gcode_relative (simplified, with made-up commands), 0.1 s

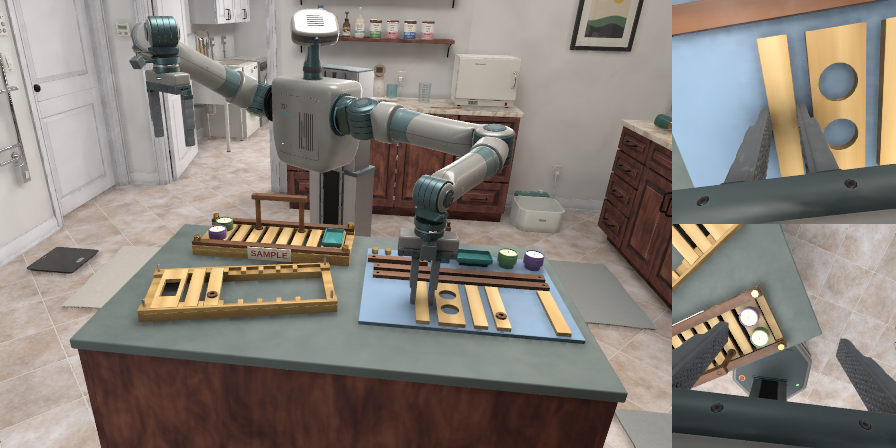R 603 1 318, 0 0 -100, 0 -100 0, 128. L 440 684 24, 0 0 -100, -53 85 0, 29. Base. Camera 1325 1126 636, -72 -57 -40, -63 78 2

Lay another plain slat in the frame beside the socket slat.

T2 G91 G1 X0.9 Y-2.0 Z7.0 A0.0 B0.0 C0.0 S17.8
